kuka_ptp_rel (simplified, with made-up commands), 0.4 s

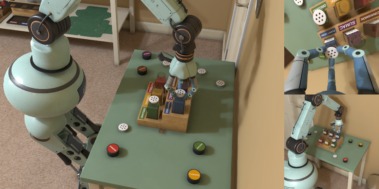R joints 25 26 97 4 51 -53, 455 -210 172, -1 0 -100, 90 43 0, 32, tips 0 -24 146, 21 12 146, -21 12 146. Torso joints 275. Base. Camera 318 -1093 954, 0 74 -67, 100 0 0

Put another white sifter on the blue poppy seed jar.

GRIP(37.6)
SET_thumb({thumb_x 0.0, thumb_y -4.4, thumb_z 1.2})
SET_index({index_x 4.5, index_y 2.9, index_z 1.1})
SET_middle({middle_x -4.0, middle_y 2.3, middle_z 1.0})
